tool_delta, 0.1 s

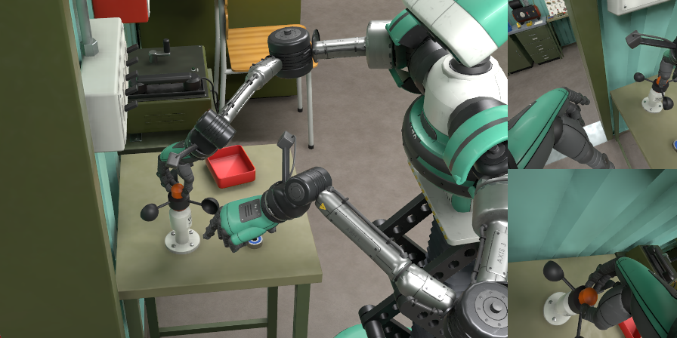R -167 1017 1233, 0 100 1, -78 0 63, 24, tips 16 26 124, 23 65 125, 6 65 125, -10 40 66, -22 39 59. L -29 920 991, -4 91 41, 99 -1 13, 72, tips 15 12 123, 15 -106 124, 6 -44 74, -10 -40 67, -21 -39 60. Base. Camera 1176, 0 62 79, 100 0 0

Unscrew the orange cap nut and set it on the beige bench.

R499500500501500441483t503534486i498484494m499484492r500500497l501501497 L500500500500500500499t500500500i500500500m500500500r500500500l500500500 B500500500
